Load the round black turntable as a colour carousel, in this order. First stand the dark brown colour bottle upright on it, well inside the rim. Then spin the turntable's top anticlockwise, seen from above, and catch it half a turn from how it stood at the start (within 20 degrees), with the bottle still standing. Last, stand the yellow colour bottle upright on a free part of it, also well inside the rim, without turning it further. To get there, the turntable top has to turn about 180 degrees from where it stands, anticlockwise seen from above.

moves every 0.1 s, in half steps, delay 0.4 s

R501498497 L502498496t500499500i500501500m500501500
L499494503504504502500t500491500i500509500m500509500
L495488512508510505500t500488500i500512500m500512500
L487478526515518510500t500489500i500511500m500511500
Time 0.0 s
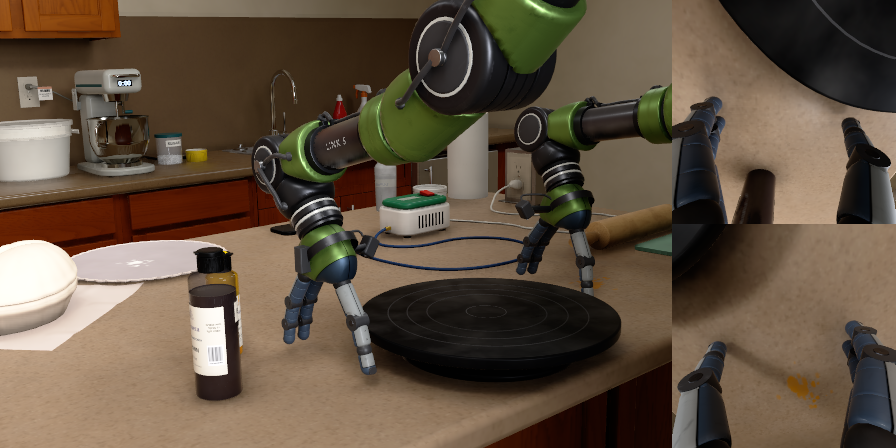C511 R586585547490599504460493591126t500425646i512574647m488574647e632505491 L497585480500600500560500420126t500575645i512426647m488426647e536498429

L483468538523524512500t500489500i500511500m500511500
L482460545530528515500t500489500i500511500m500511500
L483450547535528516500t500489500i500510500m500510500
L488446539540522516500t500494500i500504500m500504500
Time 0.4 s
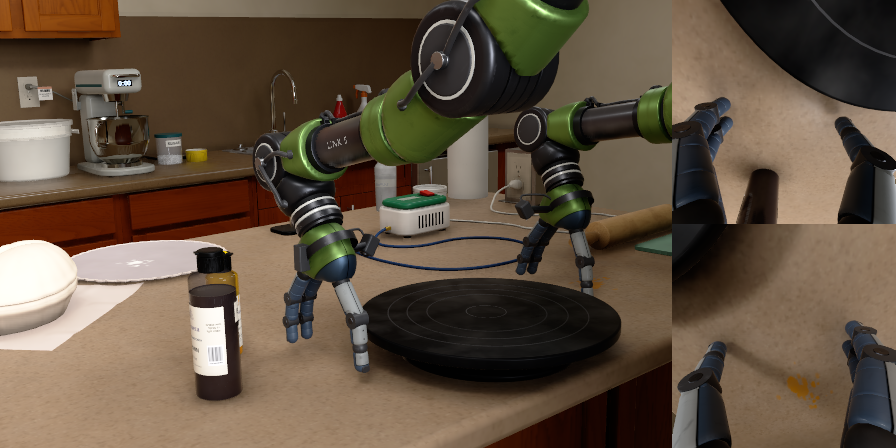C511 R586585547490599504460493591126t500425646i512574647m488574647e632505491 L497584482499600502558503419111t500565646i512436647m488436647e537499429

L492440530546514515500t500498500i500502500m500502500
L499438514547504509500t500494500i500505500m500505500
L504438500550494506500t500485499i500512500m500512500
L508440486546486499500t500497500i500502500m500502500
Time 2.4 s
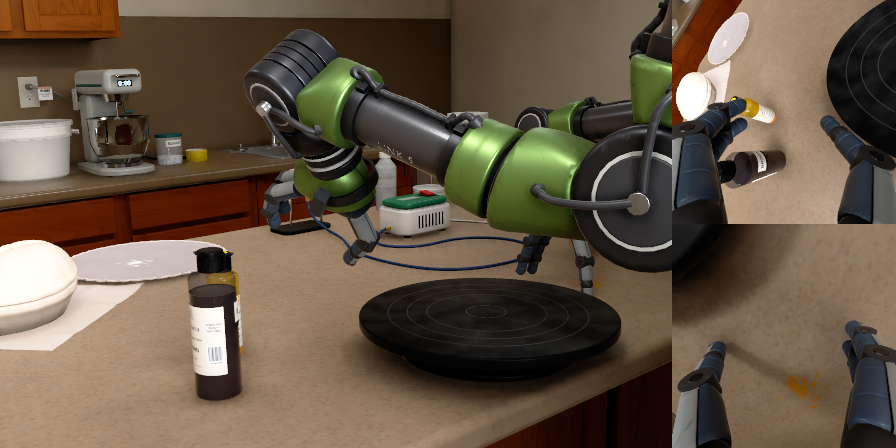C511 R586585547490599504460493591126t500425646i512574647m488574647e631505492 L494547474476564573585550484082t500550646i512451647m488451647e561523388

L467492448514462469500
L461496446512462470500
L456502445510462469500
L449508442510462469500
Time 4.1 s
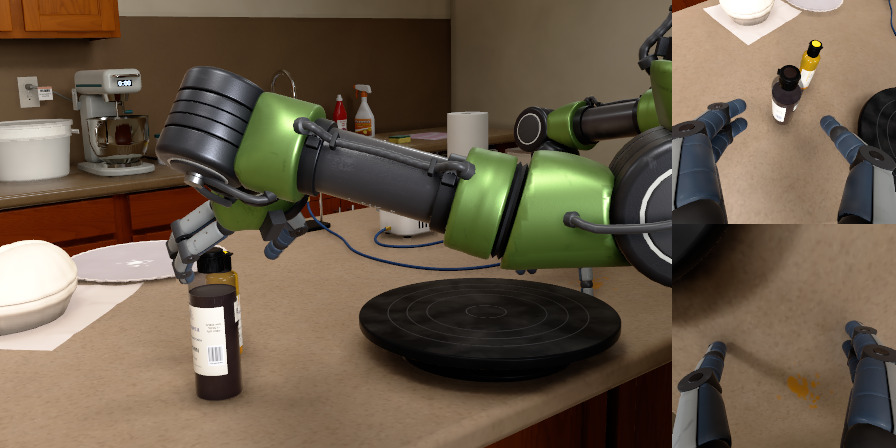C511 R586585547490599504460493591126t500425646i512574647m488574647e631505492 L473547447463565566587500549082t500550646i512451647m488451647e562524380

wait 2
L498514513
L493534527
L484556544
L477570555t500497500i500504500m500504500
L472574558t500496500
L472572558t500496500i500504500m500504500
L476562549t500496500i500504500m500504500
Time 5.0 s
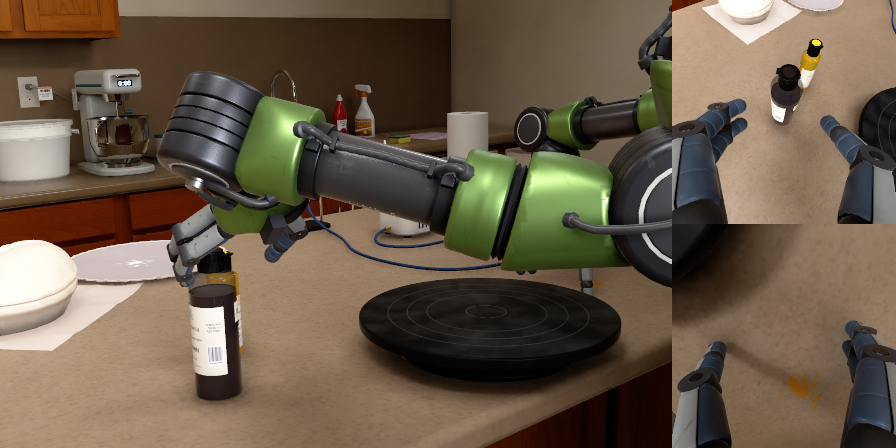C511 R586585547490599504460493591126t500425646i512574647m488574647e631505492 L473549449463565566587500550082t500550646i512451647m488451647e561524381

R503498498 L481550539t500496500i500504500m500504500
L489530525
L495516512t500489499i500508499m500508499
Lt500497500i500502500m500502500
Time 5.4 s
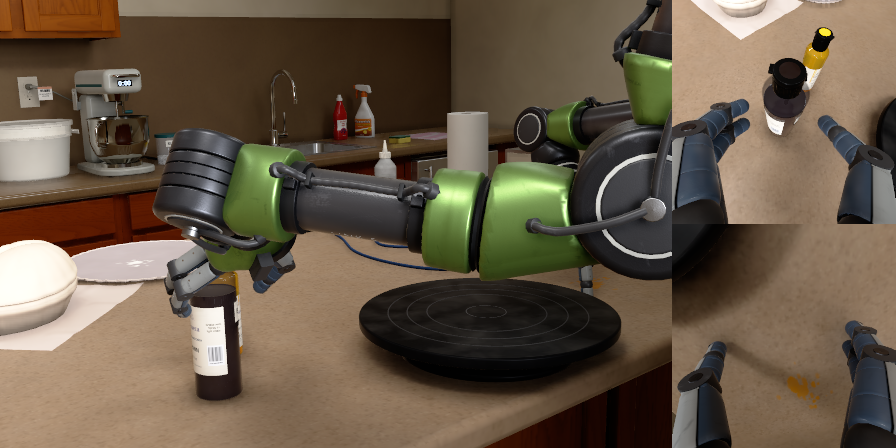C511 R586585547490599504460493591126t500425646i512574647m488574647e631505492 L468560458463565566587500549075t500547646i512454647m488454647e556523384

Lt500491498i500508499m500508499
Lt500494500i500506500m500506500
Lt500493500i500508500m500508500
Lt500492499i500506499m500506499
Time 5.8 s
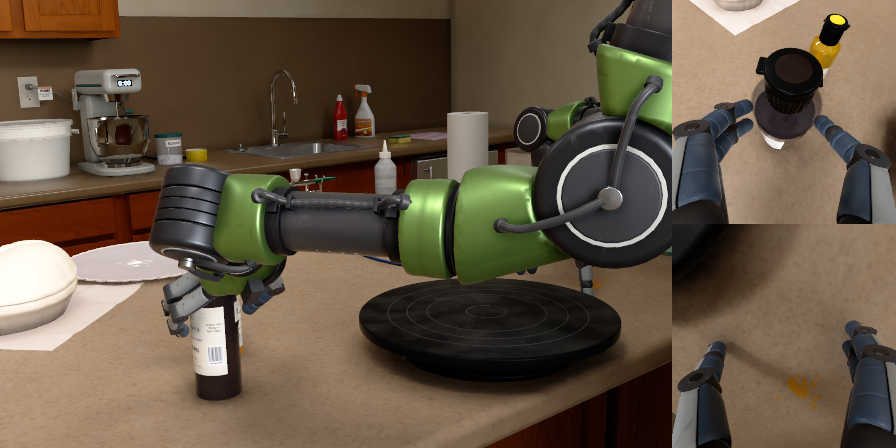C511 R586585547490599504460493591126t500425646i512574647m488574647e631505492 L466567464463565566587500549064t500541646i512459647m488459647e551522386

Lt500483496i500511498m500512498
Lt500476492i500517496m500517496
L502494499m500517496
L502478499t500476492i500520495m500520495
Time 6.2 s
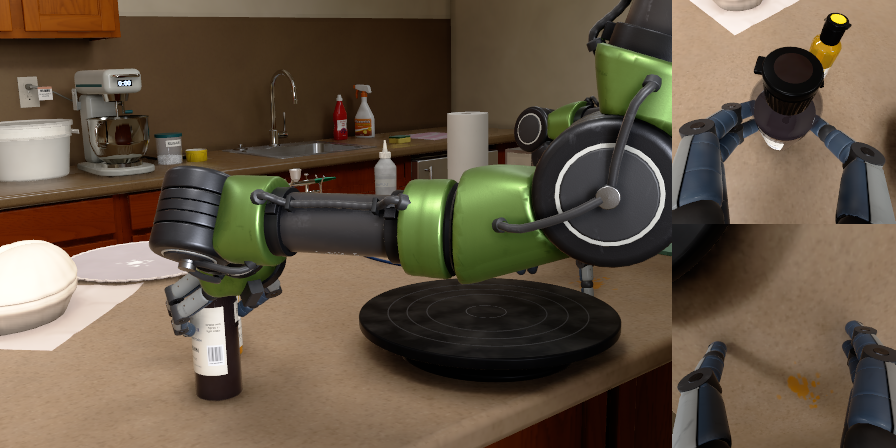C511 R586585547490599504460493591126t500425646i512574647m488574647e632505492 L466567464463565566587500549050t500534645i512467646m488466646e551522386

L502456499t500477493m500521495
L502428499
L503412498
L503414498
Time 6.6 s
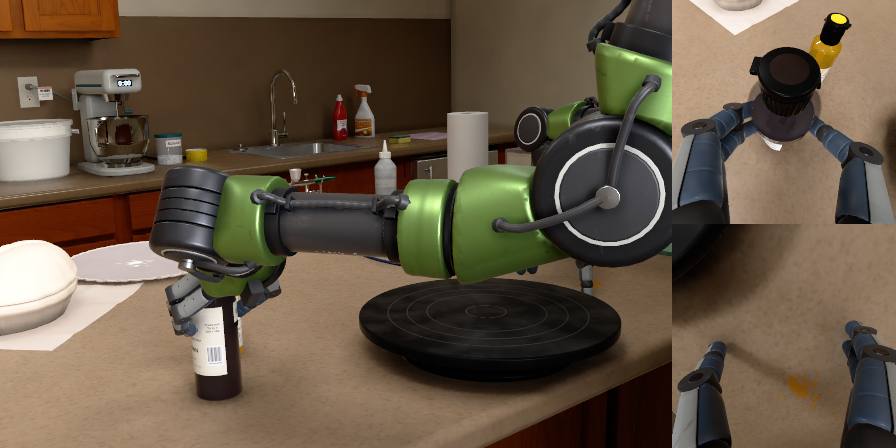C511 R586585547490599504460493591126t500425646i512574647m488574647e631505492 L466567464463565566587500549046t500530644i512467646m488467646e551522386

L503428498
L502454499
L502474499
hold
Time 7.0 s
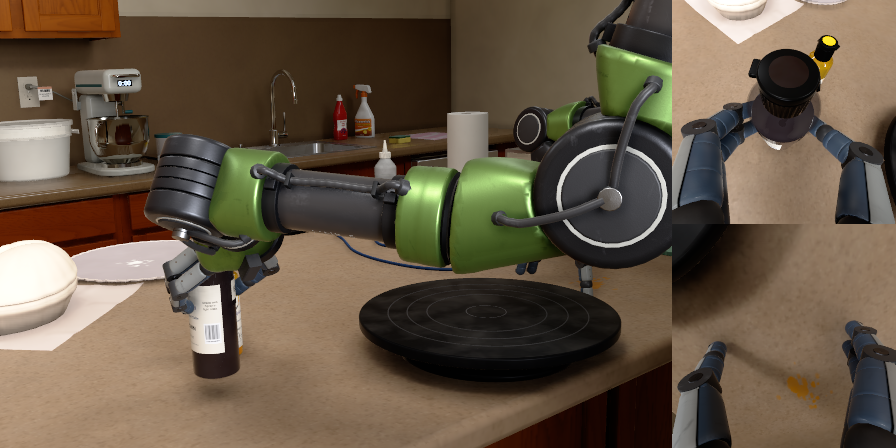C511 R586585547490599504460493591126t500425646i512574647m488574647e631505492 L465559464463565566587500549046t500530644i512468646m488467646e552522386

hold
hold
L527496503501502502500
L552494509501504502500
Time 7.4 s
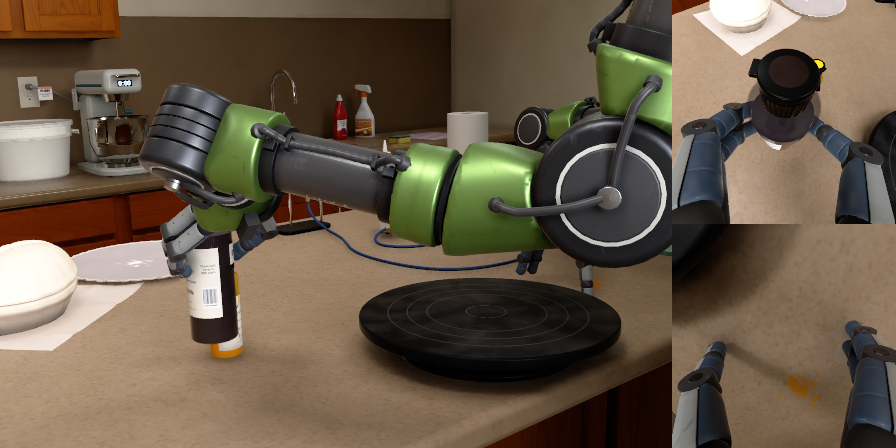C511 R586585547490599504460493591126t500425646i512574647m488574647e631505492 L465550464463565566587500549046t500530644i512468646m488467646e551522386

L589494517500506500500
L614492524500508500500
L632490527500508500500
L639490527500510500500
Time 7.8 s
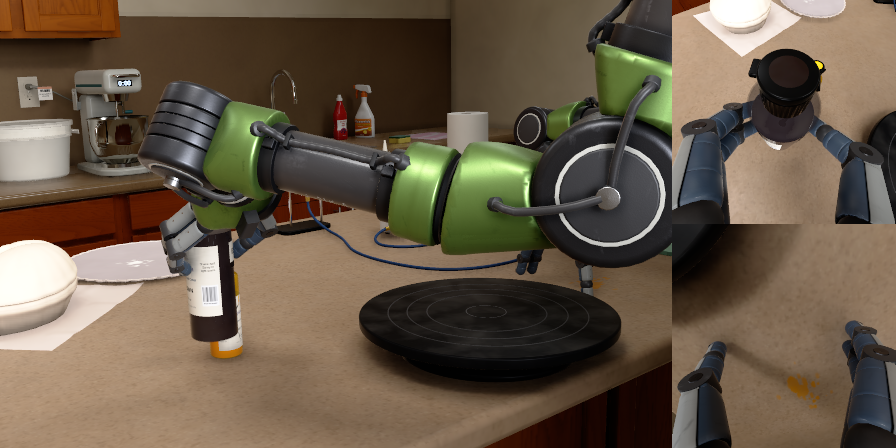C511 R586585547490599504460493591126t500425646i512574647m488574647e632505492 L466550464463565566587500549046t500530644i512468646m488467646e552522386

L642490528500510500500
L642490528500510500500
L641492526502510499500
L641490526503510501500
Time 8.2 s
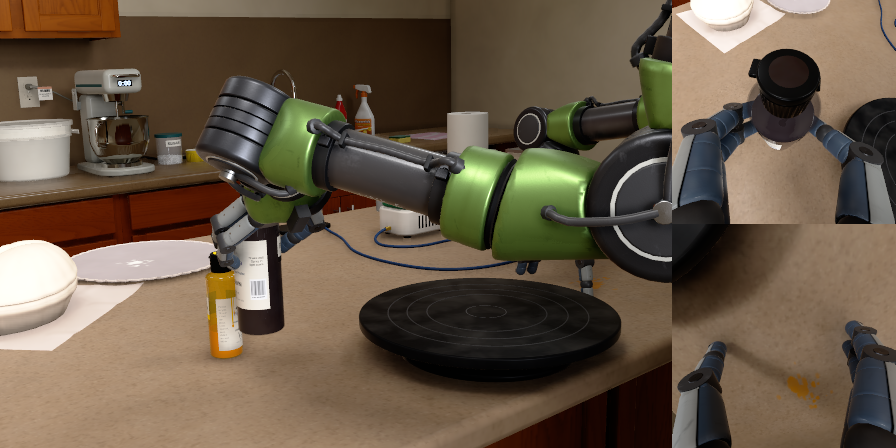C511 R586585547490599504460493591126t500425646i512574647m488574647e632505492 L482549467465565567589500546046t500530644i512468646m488467646e563524383

L641490526503510501500
L639490527502510499500
L631494525502510499500
L617498522502510499500
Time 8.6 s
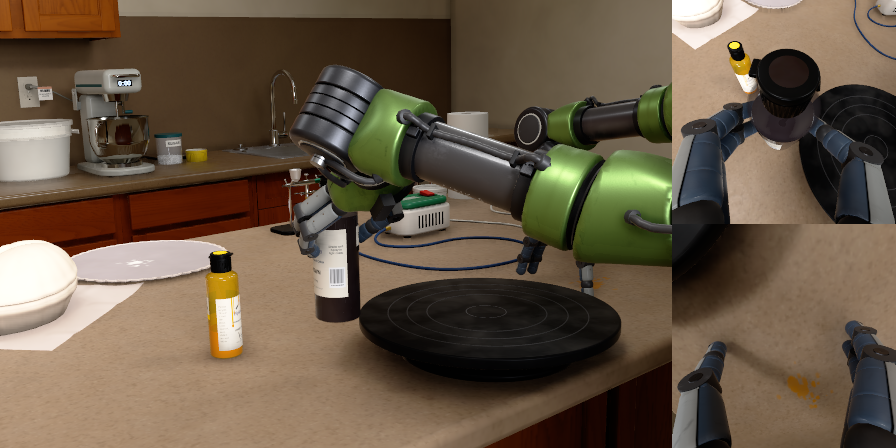C511 R586585547490599504460493591126t500425646i512574647m488574647e631505492 L504548472468566568591501542046t500530644i512468646m488467646e575525377

L591514516
L562528510
L535544505
L517546502500502500500
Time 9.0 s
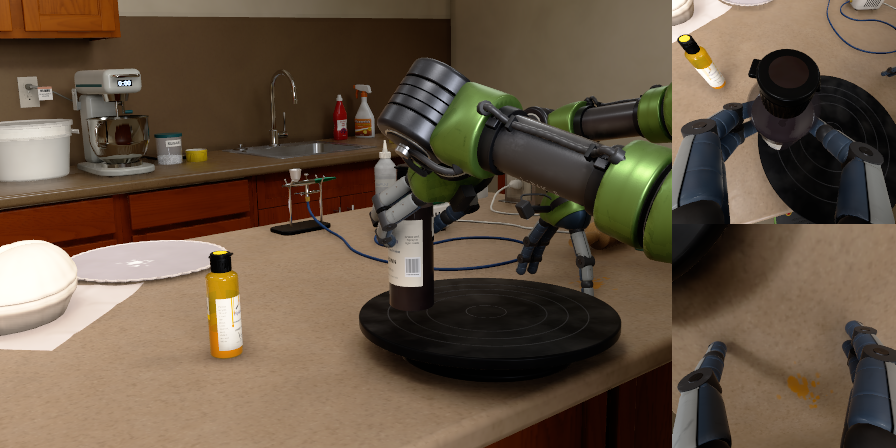C511 R586585547490599504460493591126t500425646i512574647m488574647e631505492 L526547477472565570593500537046t500530644i512468646m488467646e584525368

L506534499
hold
hold
L502502496
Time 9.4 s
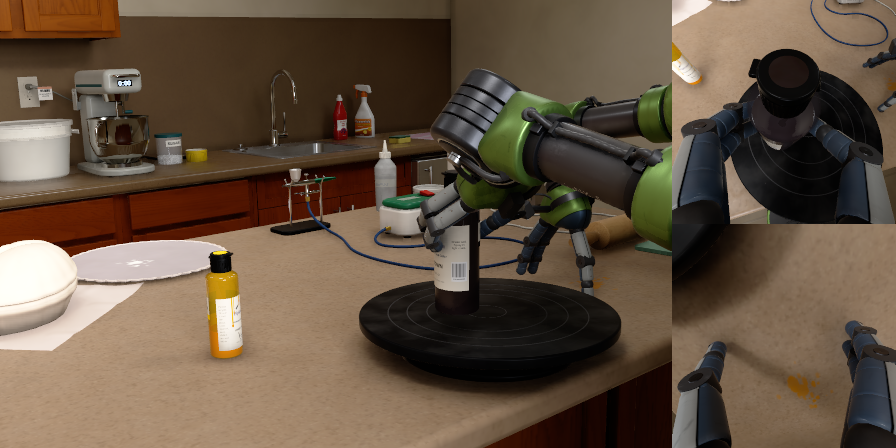C511 R586585547490599504460493591126t500425646i512574647m488574647e631505492 L538550480474565571594500535046t500530644i512468646m488467646e585524363

hold
hold
hold
Lt500488497i500510498m500511498
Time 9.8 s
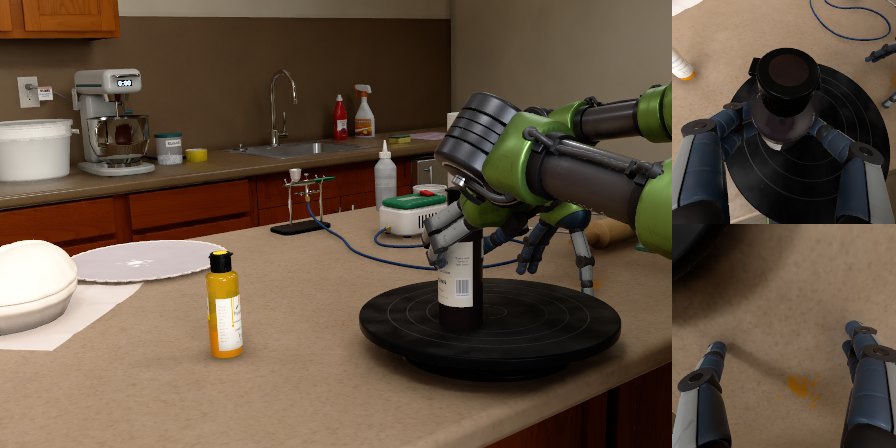C511 R586585547490599504460493591126t500425646i512574647m488574647e631505492 L539555480474565572594500534046t500530644i512468646m488467646e586524363

L501502497t500499500i500501500m500501500
Lt500501500i500499500m500499500
Lt500502500i500497500m500497500
Lt500503500i500496500m500496500
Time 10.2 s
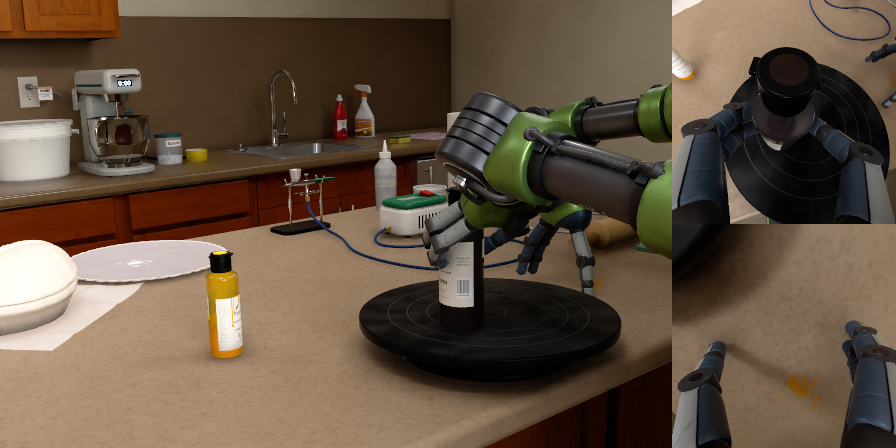C511 R586585547490599504460493591126t500425646i512574647m488574647e631505492 L539555480474565572594500534046t500530644i512468646m488467646e586524362

Lt500506500i500494500m500494500
Lt500507500i500496500m500496500
Lt500505501
Lt500502501
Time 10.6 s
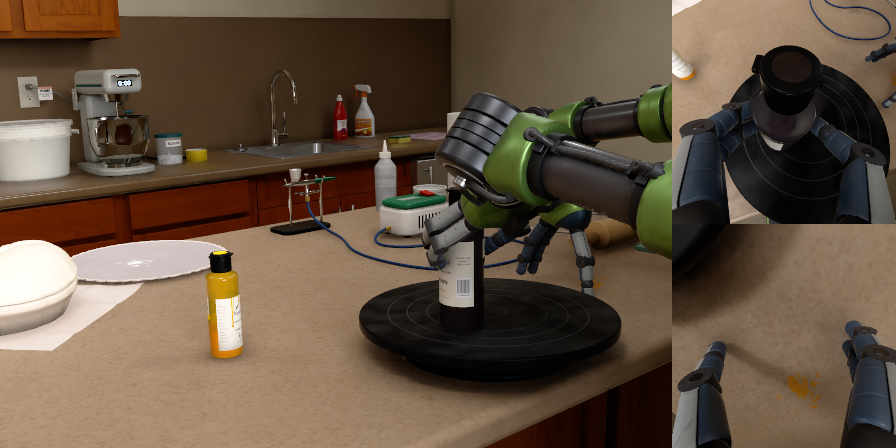C511 R586585547490599504460493591126t500425646i512574647m488574647e631505492 L539555480474565572594500534050t500533644i512466646m488465646e586524362

hold
L505494488t500505500i500494500m500494500
L512486470
L518468448
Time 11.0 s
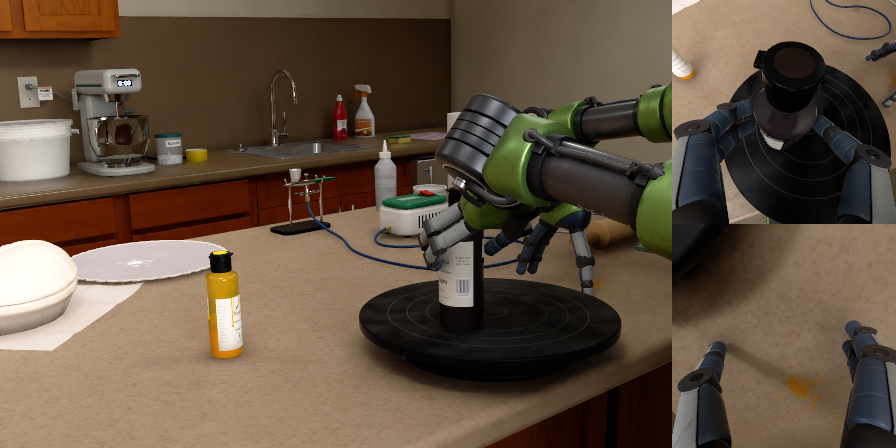C511 R586585547490599504460493591126t500425646i512574647m488574647e631505492 L539555480474565571594500534062t500540645i512461646m488461646e586524362

L525446432t500502500
L521420441500502500500
L511394471
L496380509500506500500
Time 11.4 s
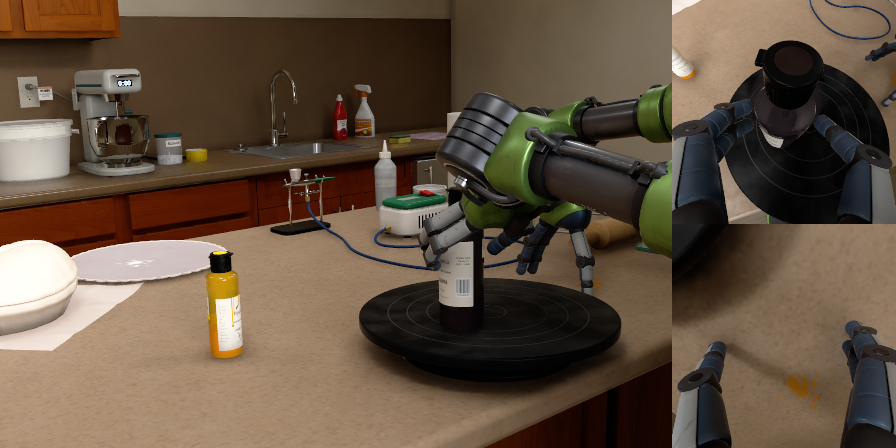C511 R586585547490599504460493591126t500425646i512574647m488574647e631505492 L540555479474565571594500534070t500544645i512457646m488457646e586524361

L482378541500508500500
L472398567497512499500
L461428592497514499500
L455462610497518499500
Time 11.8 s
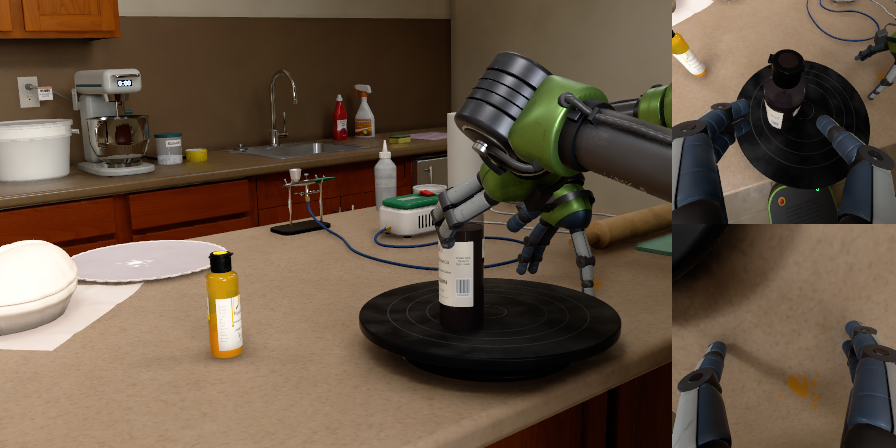C511 R586585547490599504460493591126t500425646i512574647m488574647e631505492 L543544470475565572594500533073t500546645i512455646m488455646e592522356

L454494620500518500500
L454518622500520500500
L454536620500520500500
L454550615500518500500
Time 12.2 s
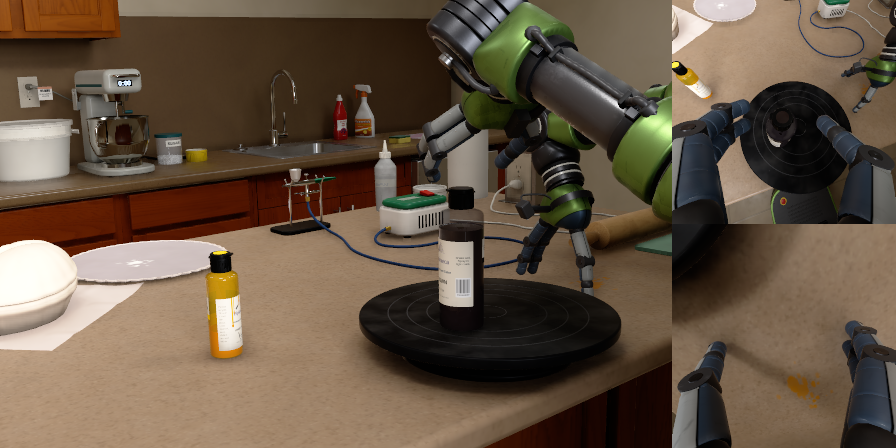C511 R586585547490599504460493591126t500425646i512574647m488574647e631505492 L539527479479566572596500528073t500546645i512455646m488455646e581525370

L457566609500518500500
L462582597500516500500
L469600581498514501500
L476614563498510501500
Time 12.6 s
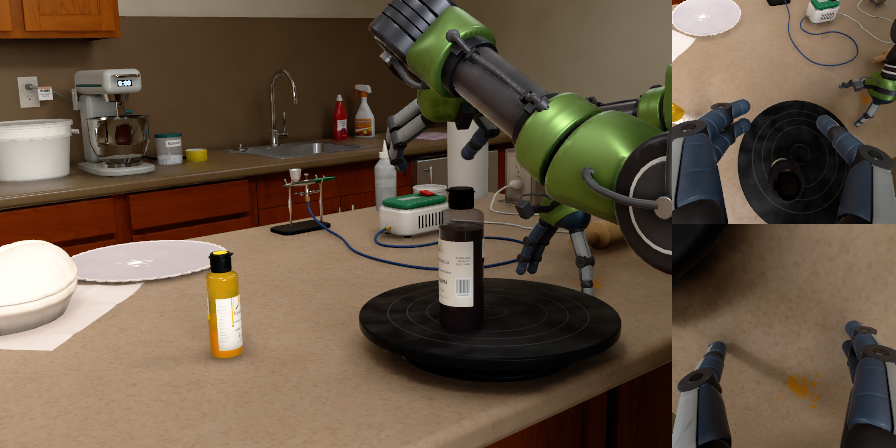C511 R586585547490599504460493591126t500425646i512574647m488574647e631505492 L533527496486566574598500519073t500546645i512455646m488455646e568524389

L484626544
L489626529500504500500
L492620518
L494604513500502500500
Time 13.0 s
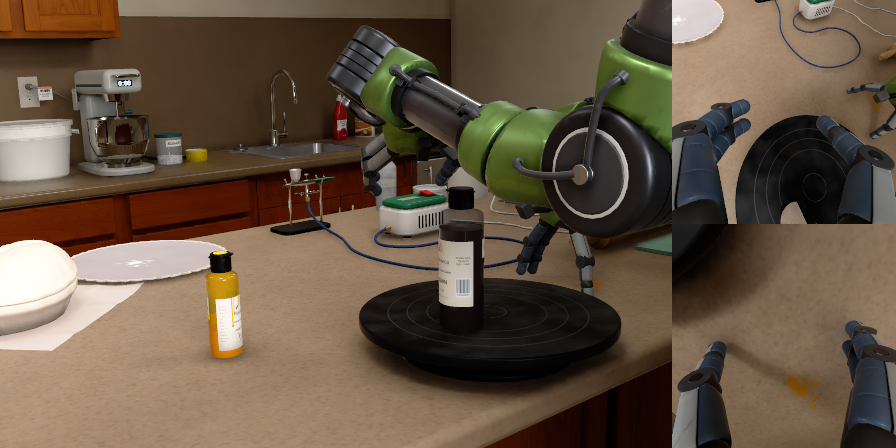C511 R586585547490599504460493591126t500425646i512574647m488574647e632505492 L525540516494567574600500508073t500546645i512455646m488455646e559520402

L495586508
L498570504
L500560500
L501546497
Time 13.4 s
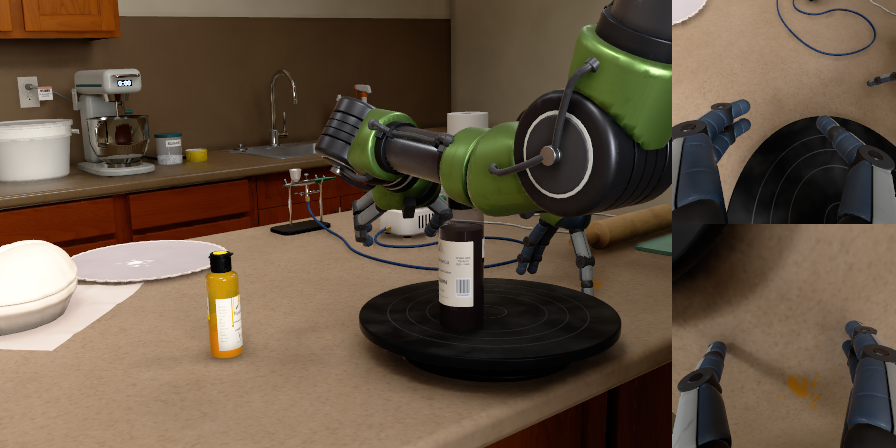C511 R586585547490599504460493591126t500425646i512574647m488574647e632505491 L522560522497567574600500505073t500546645i512455646m488455646e555517408

L502528496
hold
hold
hold
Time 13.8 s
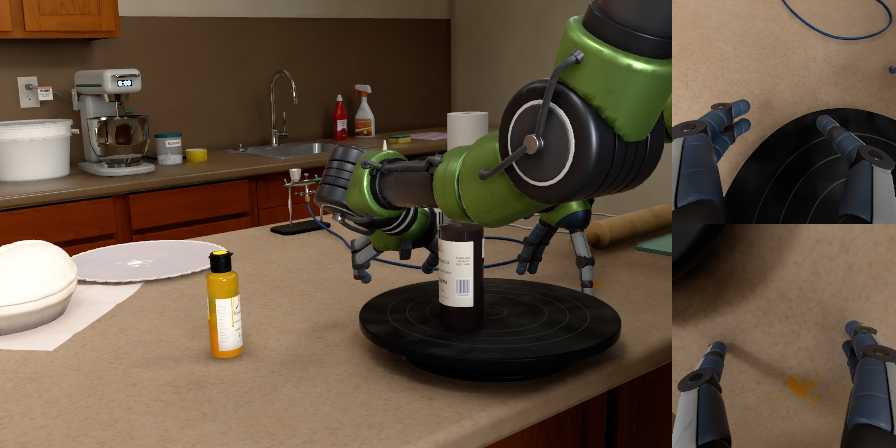C511 R586585547490599504460493591126t500425646i512574647m488574647e632505491 L522573524497567574600500504073t500546645i512455646m488455646e553516411

hold
L486502488
L465502476t500500501
L439502452
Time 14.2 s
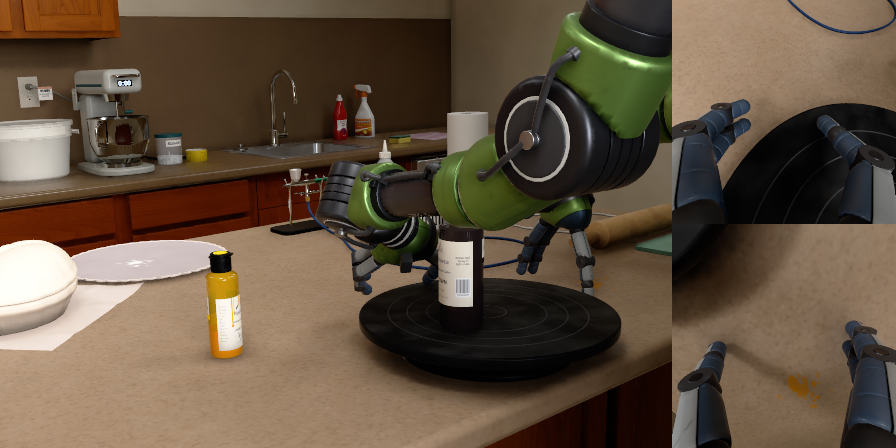C511 R586585547490599504460493591126t500425646i512574647m488574647e632505492 L522576524497567574600500504073t500546645i512455646m488455646e552515412

L420502427
L413502391
L418502360t500501500
L440502336
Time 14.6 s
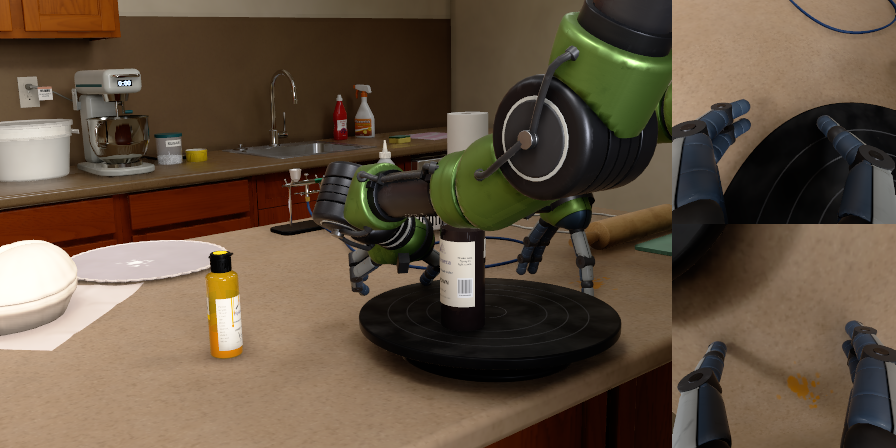C511 R586585547490599504460493591126t500425646i512574647m488574647e631505492 L520576523497567574600499504073t500546645i512455646m488455646e551515412

L468502319
L507494315t500503499
L539486322
L556484358
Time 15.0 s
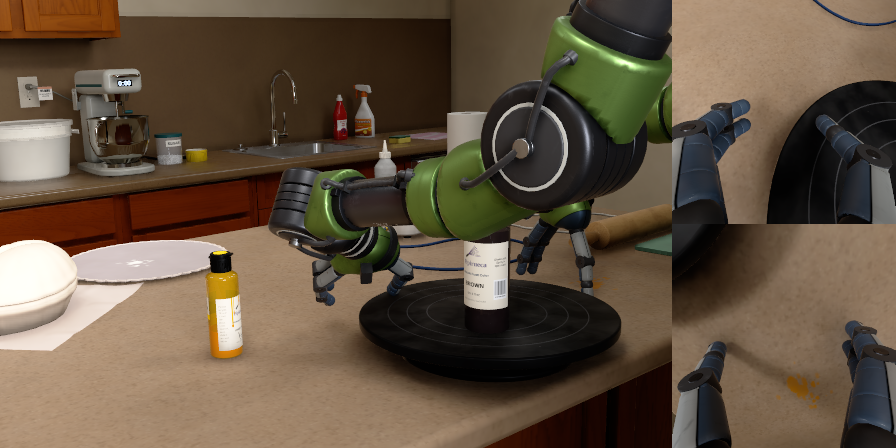C511 R586585547490599504460493591126t500425646i512574647m488574647e632505492 L507576509497567575600499504072t500545646i512455646m488455646e548517406

L554486399t500499500
L540492442
L524496470
hold
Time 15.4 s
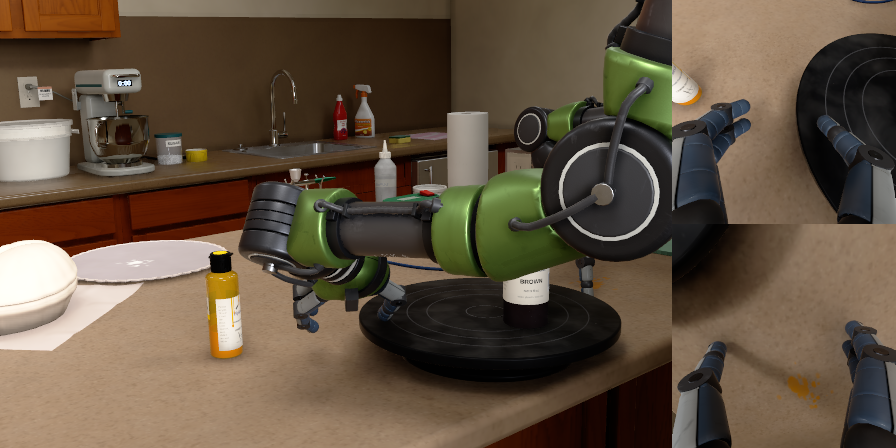C511 R586585547490599504460493591126t500425646i512574647m488574647e632505491 L503576484497567574600499504074t500546645i512455646m488455646e558523389

L505498492
hold
L502500496
L503508498
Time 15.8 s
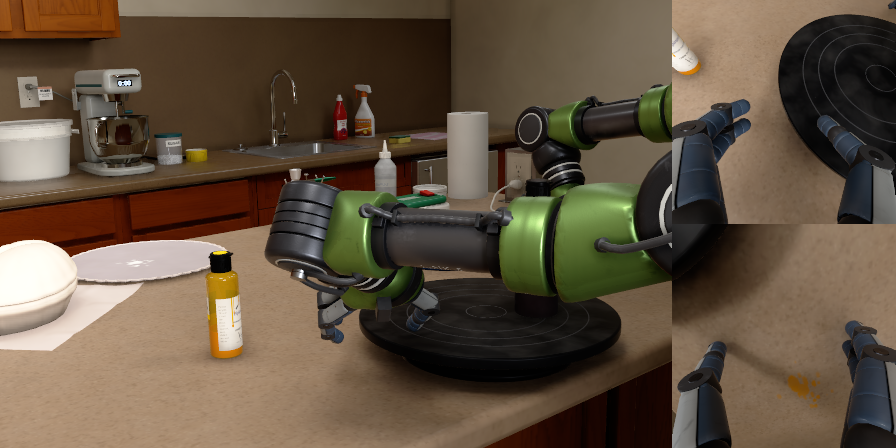C511 R586585547490599504460493591126t500425646i512574647m488574647e631505492 L511574468497567574600500504074t500546645i512455646m488455646e569525381

L502518499
L502518499
hold
hold
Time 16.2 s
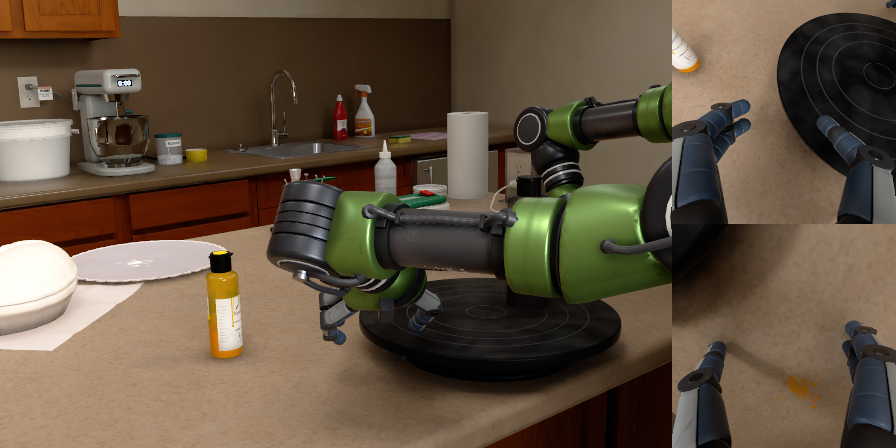C511 R586585547490599504460493591126t500425646i512574647m488574647e631505492 L512574467497567574600500504074t500546645i512455646m488455646e570525380

hold
L497480499
L489458502501498502500
L464438510501488502500
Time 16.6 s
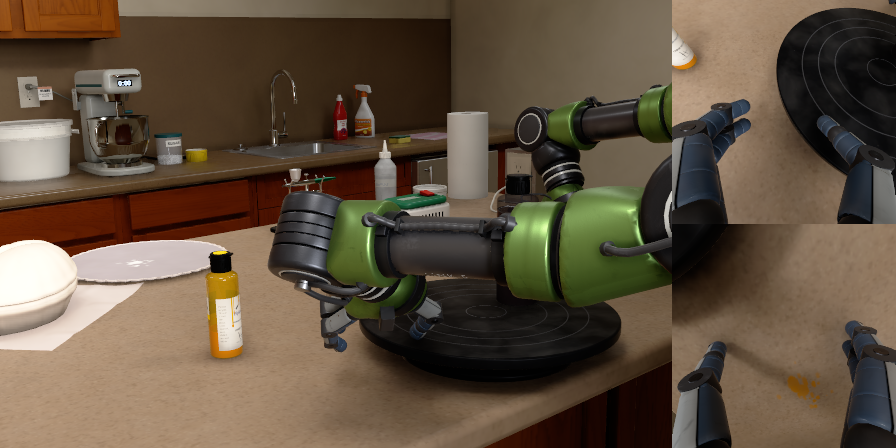C511 R586585547490599504460493591126t500425646i512574647m488574647e631505492 L512576467497567574600500504074t500546645i512455646m488455646e569525381

L435432520504478502500
L410434528504470502500
L394438532505464501500
L386442535505462501500
